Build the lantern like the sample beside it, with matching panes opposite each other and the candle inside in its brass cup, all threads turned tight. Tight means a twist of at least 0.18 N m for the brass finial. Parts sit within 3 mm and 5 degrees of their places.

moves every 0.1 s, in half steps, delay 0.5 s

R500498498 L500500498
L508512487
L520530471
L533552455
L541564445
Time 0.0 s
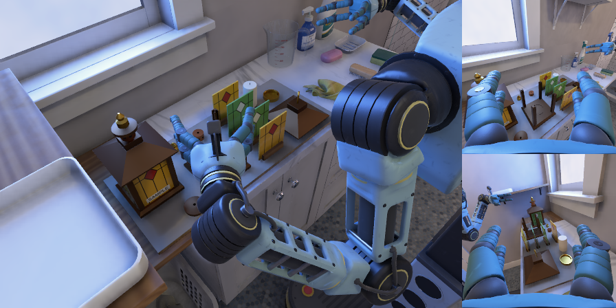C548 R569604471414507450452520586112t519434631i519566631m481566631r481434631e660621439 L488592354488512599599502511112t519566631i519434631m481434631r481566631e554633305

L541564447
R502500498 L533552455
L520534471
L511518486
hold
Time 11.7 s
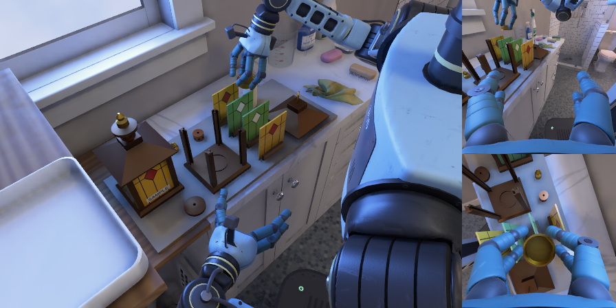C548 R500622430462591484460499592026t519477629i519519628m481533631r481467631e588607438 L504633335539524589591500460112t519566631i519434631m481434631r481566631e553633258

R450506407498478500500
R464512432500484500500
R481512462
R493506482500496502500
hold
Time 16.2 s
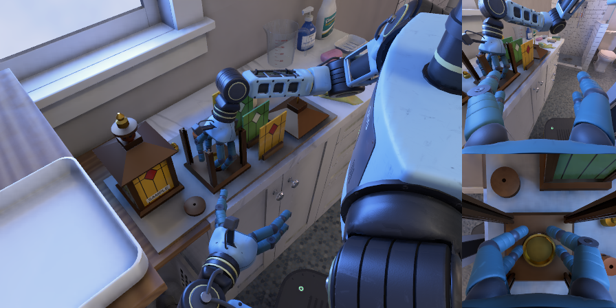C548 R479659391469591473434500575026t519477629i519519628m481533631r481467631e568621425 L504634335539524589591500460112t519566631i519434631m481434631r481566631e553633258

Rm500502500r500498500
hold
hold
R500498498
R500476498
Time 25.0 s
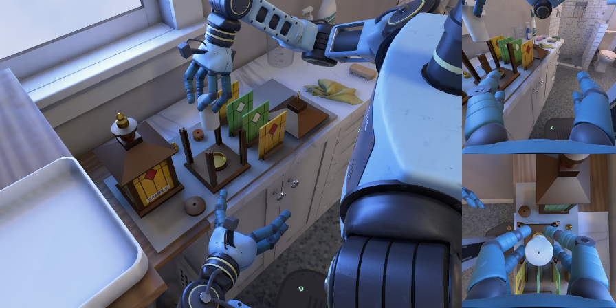C548 R478609391466589470435500576018t519481629i519514628m481528631r481472631e554603435 L504634335539524589591500460112t519566631i519434631m481434631r481566631e553633258

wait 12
R504518499
R504542499
R504570499502502500500
R504590499
R504602499
R502604498
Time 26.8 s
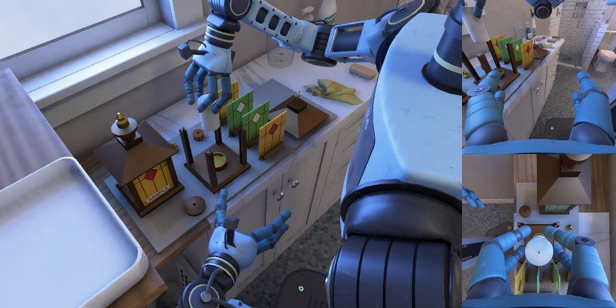C548 R478609391466589470434500575018t519481629i519514628m481528631r481472631e554603435 L504634335539524589591500460112t519566631i519434631m481434631r481566631e553633258

R502594498
R502580498
R504556499
R502538498
R502524498
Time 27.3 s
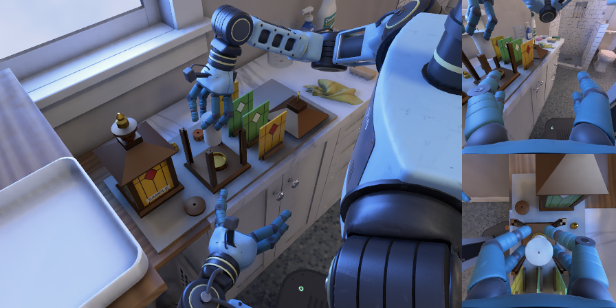C548 R479624391466589471435500576018t519481629i519514628m481528631r481472631e561608434 L504634335539524589591500460112t519566631i519434631m481434631r481566631e553633258

R502520498
hold
R502504498
hold
hold
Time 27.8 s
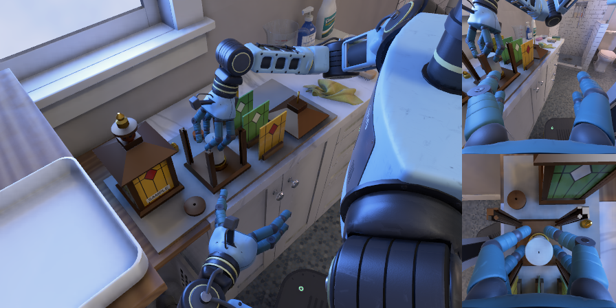C548 R479641391466589471434500576018t519481629i519514628m481528631r481472631e566613433 L504634335539524589591500460112t519566631i519434631m481434631r481566631e553633258

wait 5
Rt500499500i500501500m500487496r500513496
R500498498t500493501i500508502m500495499r500506499
Rt500487502i500517503m500504500r500496500
R502492498t500486502i500519503m500507500r500492500
R502470498t500490501m500508500r500492500
R502444498m500506500
R500420500i500504500m500502500r500498500
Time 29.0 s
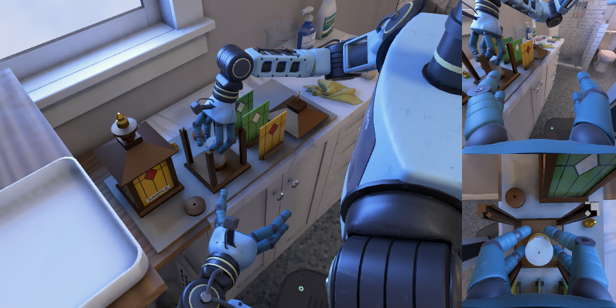C548 R479643391466589471435500576019t519480629i519515628m481528631r481472631e567613432 L504634335539524589591500460112t519566631i519434631m481434631r481566631e553633258

R500410498
R500420498
R502438498
R502464498
R502482500
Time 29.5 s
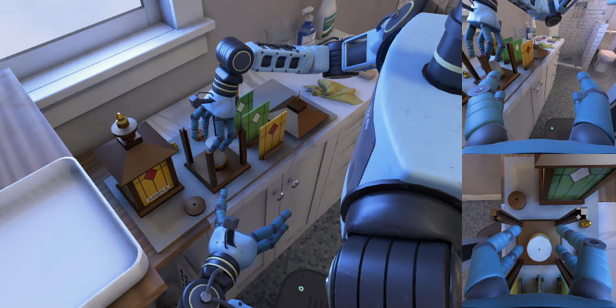C548 R479637391466589471435500576053t519465631i519534631m481536631r481464631e566612433 L504634335539524589591500460112t519566631i519434631m481434631r481566631e553633258

hold
hold
hold
hold
hold
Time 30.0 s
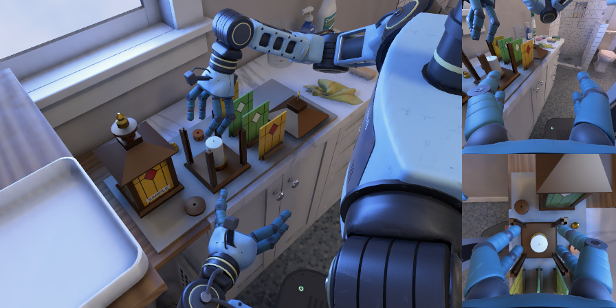C548 R479623391466589471435499576055t519465631i519535631m481536631r481464631e561608434 L504634335539524589591500460112t519566631i519434631m481434631r481566631e553633258

R502500498
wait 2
R506490523498500502500t500512500i500488500m500488500r500512500
R510482553497500504500
R517486585497500507500t500512500i500488500m500488500r500512500
R522498602497498507500t500502499i500496499m500496499r500504499
R522506612496500509500t500506499i500491498m500491498r500509498
R521508614496500509500t500502500i500498500m500498500r500502500
R521508614495500507500t500505499i500493499m500493499r500507499
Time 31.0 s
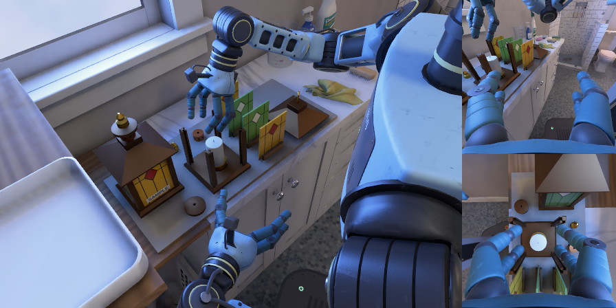C548 R479622394465589470435500576045t519470631i519531631m481531631r481469631e561608435 L504634335539524589591500460112t519566631i519434631m481434631r481566631e553633258

R523508614495500507500t500499501i500502501m500502501r500498501
R521508614497500507500t500503499i500496499m500496499r500504499
R520512608497500507500t500498501i500502501m500502501r500498501
R517526583499500506500
R512538553499500504500t500498501
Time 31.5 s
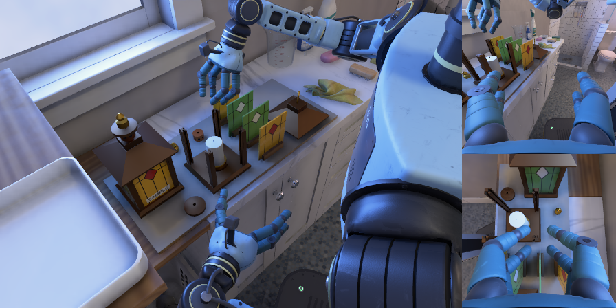C548 R483622417460585467434498575025t519480630i519520630m481520630r481480630e575604440 L504634335539524589591500460112t519566631i519434631m481434631r481566631e553633258

R508532524
R503516507
hold
hold
hold
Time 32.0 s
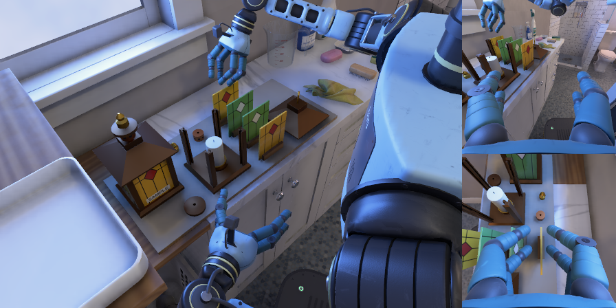C548 R487626440456582463434498575025t519479631i519520631m481520631r481480631e583601442 L504634335539524589591500460112t519566631i519434631m481434631r481566631e553633258

hold
hold
R501498496
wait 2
R501514496t500505500i500495500m500495500r500505500
R501530494
R501540494t500505500i500495500
R501540496t500505500i500495500m500495500r500505500
R502538498t500505500i500495500m500495500r500505500
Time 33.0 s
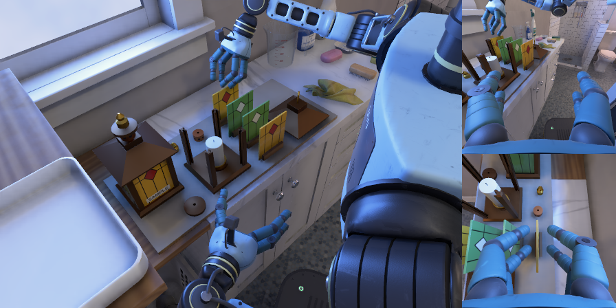C548 R488629442455582464434497575026t519479631i519520631m481520631r481479631e584601442 L504634335539524589591500460112t519566631i519434631m481434631r481566631e553633258

R502534498t500505500i500495500
R502522498t500506500i500495500m500495500r500505500
Rt500505500i500495500m500495500r500505500
Rt500506500i500495500m500495500r500505500
Rt500501500i500499500m500495500r500505500
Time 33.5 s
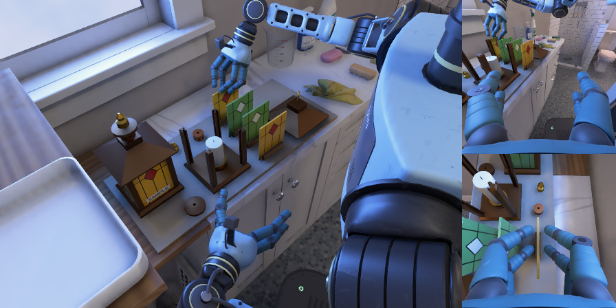C548 R488635441456582463434498575014t519485631i519515631m481515631r481485631e585603441 L504634335539524589591500460112t519566631i519434631m481434631r481566631e553633258

Rt500504498i500495498m500495498r500504498
Rt500510495i500485493m500486493r500513494
Rt500515492i500477488m500479488r500521488
Rt500516491i500476486m500477486r500522487
Rm500478487
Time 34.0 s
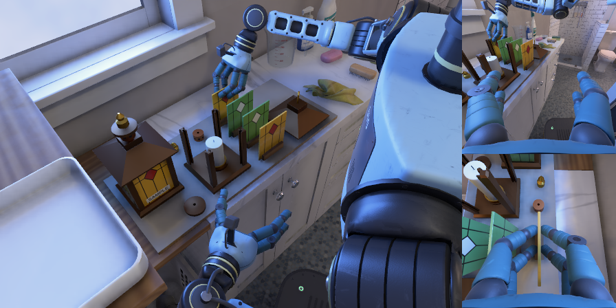C548 R488640441455582464434497575002t519492632i519510632m481509632r481492632e585604440 L504634335539524589591500460112t519566631i519434631m481434631r481566631e553633258

R501494496t500515492
R501474496
R503446496
R503418496
R503398496
R501384496
R499378494
R492380476
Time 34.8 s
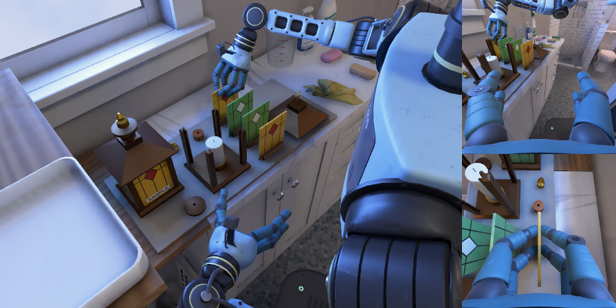C548 R487638441455582464434497575000t519494631i519508631m481507631r481493631e585604440 L504634335539524589591500460112t519566631i519434631m481434631r481566631e553633258

R482390456500500498500
R471416425501500496500
R461444403501500496500
R454468390501500496500
R450482385501500496500
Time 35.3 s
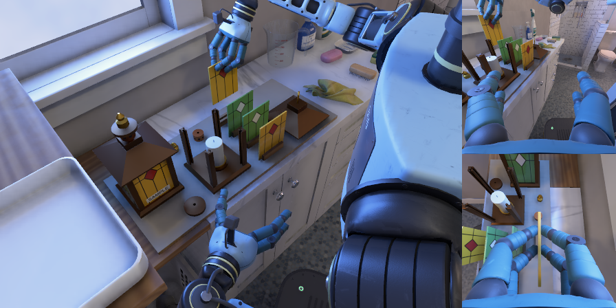C548 R487615441455582464434497575000t519494631i519508631m481507631r481493631e582598444 L504634335539524589591500460112t519566631i519434631m481434631r481566631e553633258

R451490383501500496500
R454494386
R462502407500500498500
R474510434
R489510463
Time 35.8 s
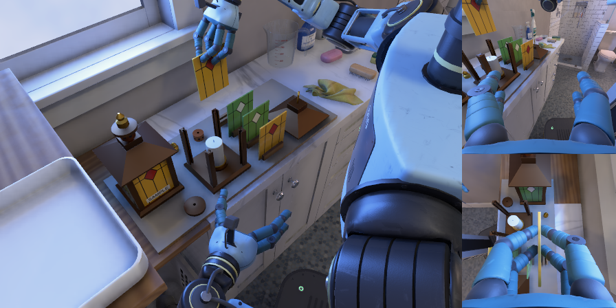C548 R480600423458584465434499575000t519494631i519508631m481507631r481493631e569596444 L504634335539524589591500460112t519566631i519434631m481434631r481566631e553633258

hold
R503500496
hold
hold
hold
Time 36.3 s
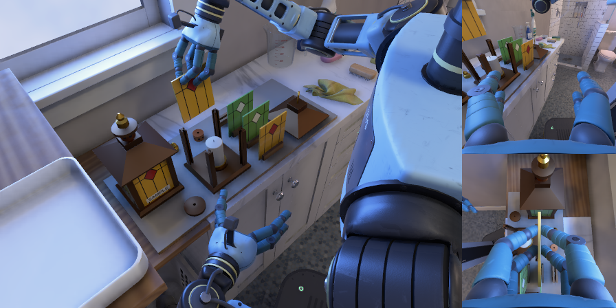C548 R471601403460585465434500575000t519494631i519508631m481507631r481493631e554597438 L504634335539524589591500460112t519566631i519434631m481434631r481566631e553633258

hold
hold
R502500500
hold
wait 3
R505500497502498500500
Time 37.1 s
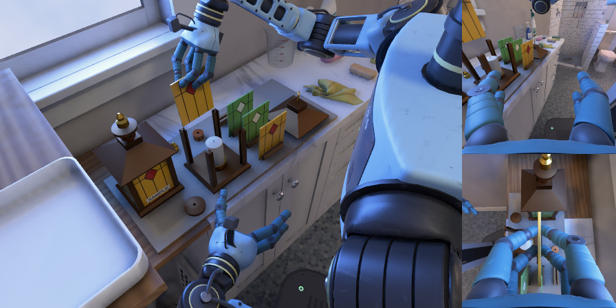C548 R470601402460585465434500575000t519494631i519508631m481507631r481493631e553598438 L504634335539524589591500460112t519566631i519434631m481434631r481566631e553633258

R505502497t500514493
R505506497502498500500
R504508499
R502508498
R500506498
R499504496
R499502496
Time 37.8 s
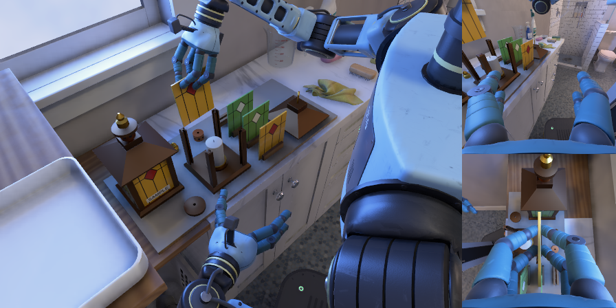C548 R471602402460585465434499575000t519494631i519508631m481507631r481493631e554598438 L504634335539524589591500460112t519566631i519434631m481434631r481566631e553633258

R501504496
R503506496
R502508498
R502508498
R502506498
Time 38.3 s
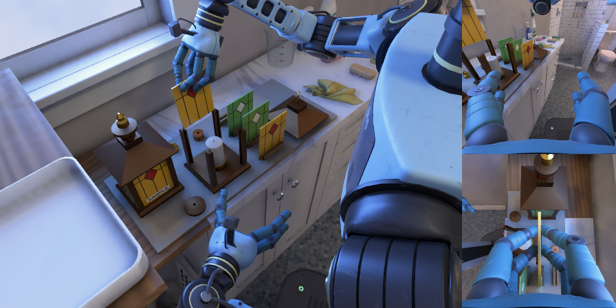C548 R470604402460585465433499575000t519494631i519508631m481507631r481493631e554599438 L504634335539524589591500460112t519566631i519434631m481434631r481566631e553633258

hold
hold
hold
R508510501497500506500
R513524507494500509500
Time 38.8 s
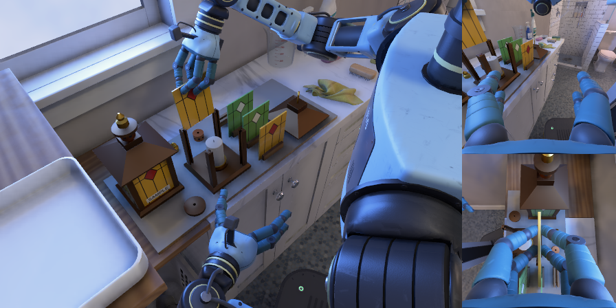C548 R470606402460585465433499575000t519494631i519508631m481507631r481493631e555600438 L504634335539524589591500460112t519566631i519434631m481434631r481566631e553633258

R513544507
R507560503
R504572499498500502500
R502576498
R502576498
R502576498
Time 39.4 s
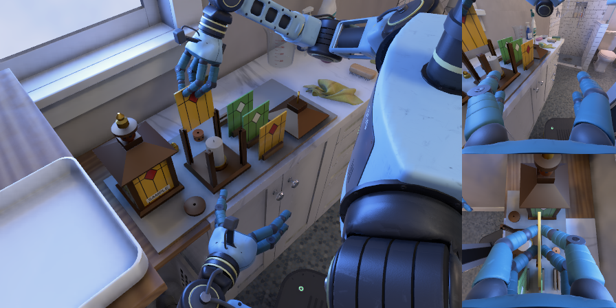C548 R471609402457583464433498575000t519494631i519508631m481507631r481493631e558601438 L504634335539524589591500460112t519566631i519434631m481434631r481566631e553633258

R502568498
R502558498
R502542498
R502528498
R502514498
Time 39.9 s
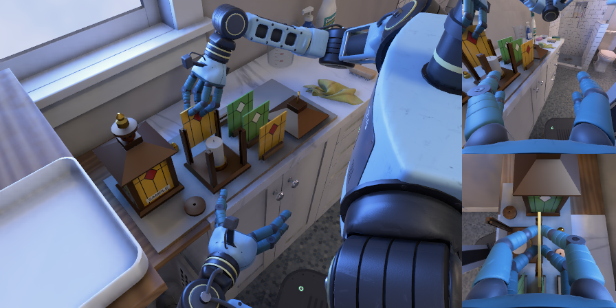C548 R472625403457582462433499575000t519494631i519508631m481507631r481493631e565607437 L504634335539524589591500460112t519566631i519434631m481434631r481566631e553633258

hold
hold
Rt500510495i500482490m500483490r500517491
R502498498t500503498i500494497m500494497r500506497
Rt500499500i500501500m500501500r500499500
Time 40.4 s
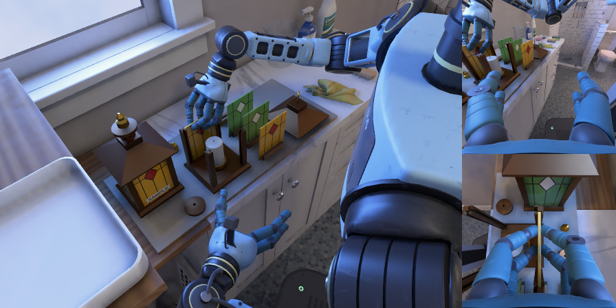C548 R472636403457582462433499575000t519494631i519508631m481507631r481493631e569610435 L504634335539524589591500460112t519566631i519434631m481434631r481566631e553633258

R502492498t500497500i500503500m500503500r500497500
R502464498t500495500i500505500m500505500r500495500
R502432498502498500500t500486500i500513500m500513500r500486500
R504414501502488500500t500489500i500511500m500511500r500489500
R507416505500476500500i500507500
R512442512500458500500t500498500m500503500
R515472517500446498500
R519494520500438498500
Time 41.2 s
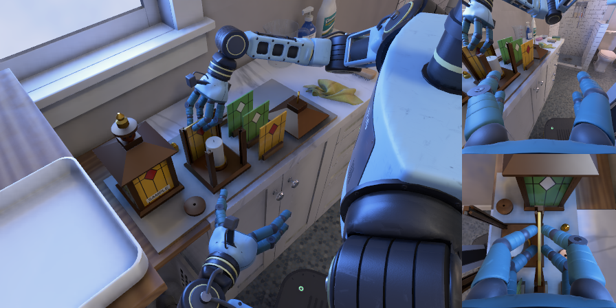C548 R472634403456582463434499575005t519490631i519511631m481511631r481490631e569610435 L504634335539524589591500460112t519566631i519434631m481434631r481566631e553633258

R519500520500436498500
R519502520500434500500
R519500520500434500500
R519502518502436498500e459466502
R517502517502436498500e462454507
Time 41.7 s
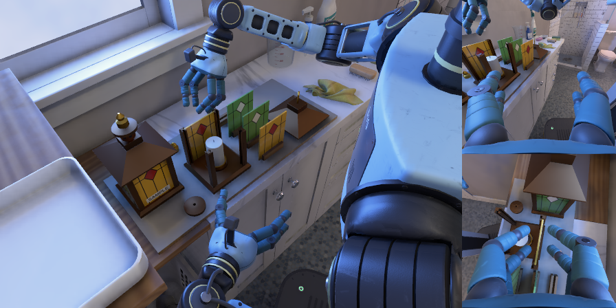C548 R474620405466582455419498559026t519479631i519521631m481521631r481479631e563604438 L504634335539524589591500460112t519566631i519434631m481434631r481566631e553633258

R519502520502436498500e462446509
R519500520502436498500e460448505
R519500518502436498500e461448501
R519500518502434498500e460448497
R519500518500434500500e463452493
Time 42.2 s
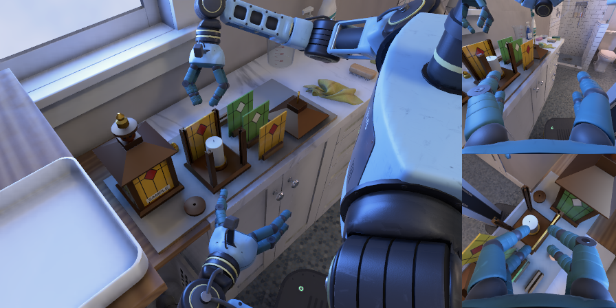C548 R478621409492582444401499513026t519479631i519521631m481521631r481479631e555600437 L504634335539524589591500460112t519566631i519434631m481434631r481566631e553633258

R519502518500436500500e465456491
R519502516502436500500e467446494
R519502516502436498500e467440492
R519500516502436498500e469438490
R521500516502436498500e478446490
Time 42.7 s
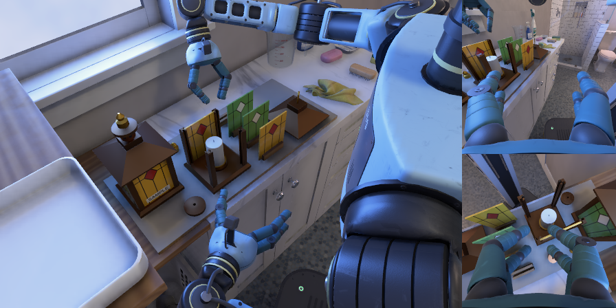C548 R483621414521583448407500464026t519479631i519521631m481521631r481479631e547589438 L504634335539524589591500460112t519566631i519434631m481434631r481566631e553633258

R521500518502436500500e481456490
R521502516502434498500e481460490
R519502516502434498500e488464490
R521502516502434498500e489462492
R522500514500436498500e497458495
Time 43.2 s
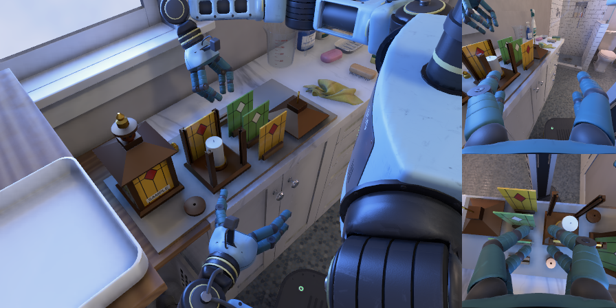C548 R487622418543583464436501423026t519479631i519521631m481521631r481479631e540577437 L504634335539524589591500460112t519566631i519434631m481434631r481566631e553633258

R522502514500436498500e501456496
R522502514500436500500e501452496
R523502517502434500500e505450497
R523500517502436498500e512462502
R523500517500436498500e517474507
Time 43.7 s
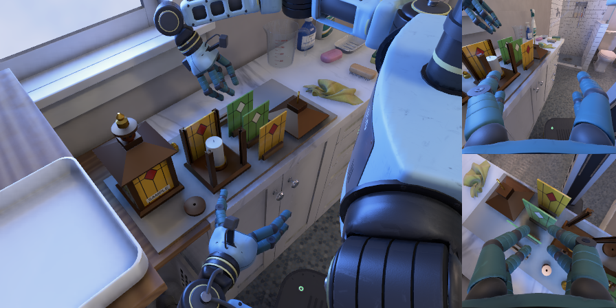C548 R492623423555583491480502402026t519479631i519521631m481521631r481479631e537568435 L504633335539524589591500460112t519566631i519434631m481434631r481566631e553633258

R522500514500438498500e522482512
R522504514500442498500
R519520510500456500500
R513536507500472500500
R506532503500486500500
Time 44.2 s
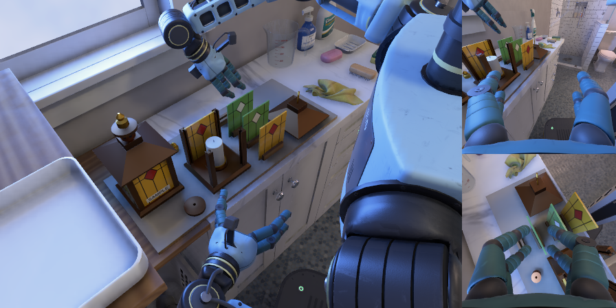C548 R496623427553582519530503405026t519479631i519521631m481521631r481479631e538558435 L504634335539524589591500460112t519566631i519434631m481434631r481566631e553633258

hold
hold
hold
hold
R505516497t500504500i500495500m500495500r500504500
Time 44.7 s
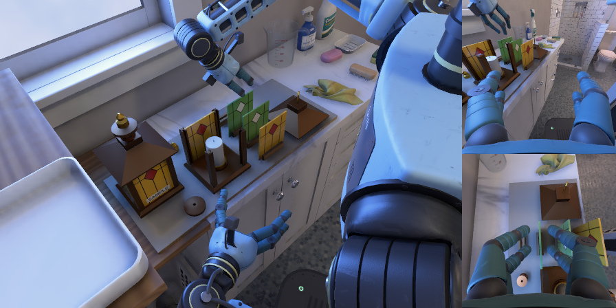C548 R500627431543582538564503423026t519479631i519521631m481521631r481479631e543556438 L504634335539524589591500460112t519566631i519434631m481434631r481566631e553633258

R505532495502500502500
R505542495t500505500i500495500m500495500r500504500
R503542496t500505500i500495500m500495500r500504500
R502540498t500504500i500495500m500495500r500504500
R502536498t500505500i500495500m500495500r500504500
R502522498t500505500i500495500m500495500r500504500
